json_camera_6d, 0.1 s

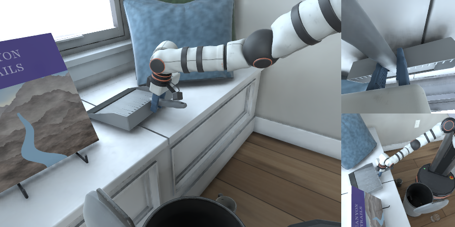R -57 -20 799, -21 76 62, -52 45 -72, 24. Camera 925, -5 -86 -50
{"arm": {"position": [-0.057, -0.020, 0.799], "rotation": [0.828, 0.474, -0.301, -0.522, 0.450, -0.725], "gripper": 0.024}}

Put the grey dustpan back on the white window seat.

{"arm": {"position": [-0.056, -0.014, 0.803], "rotation": [0.826, 0.482, -0.294, -0.521, 0.451, -0.725], "gripper": 0.000}}
